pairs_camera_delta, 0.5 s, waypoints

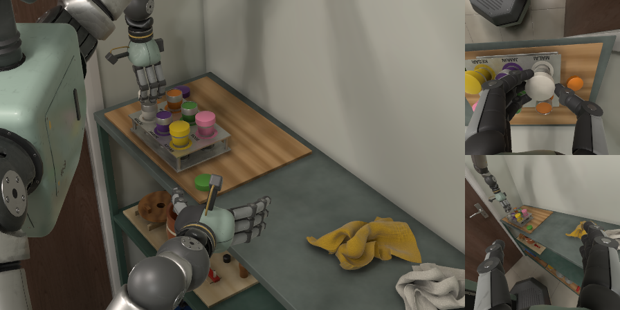R -21 82 1274, 21 -30 93, 96 23 -14, 126, tips 0 -75 145, 23 74 147, 0 74 147, -23 74 147. L -216 -162 1936, 3 83 55, -46 -48 75, 42, tips 0 27 144, 23 -22 145, 0 -33 147, -23 -24 146. Base. Camera 1122, -2 -81 -58

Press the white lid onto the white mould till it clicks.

R: position x=+0 y=+0 z=+0 rotation rx=+0.1 ry=+0.0 rz=+0.0 | L: position x=+1 y=+16 z=+12 rotation rx=+0.0 ry=-0.1 rz=+0.2 grip=-15 thumb thumb_x=+0 thumb_y=-27 thumb_z=-11 index index_x=+0 index_y=+11 index_z=-3 middle middle_x=+0 middle_y=+26 middle_z=-7 ring ring_x=+0 ring_y=+14 ring_z=-4 | base forward=+0 left=+0 turn_left=+0.0
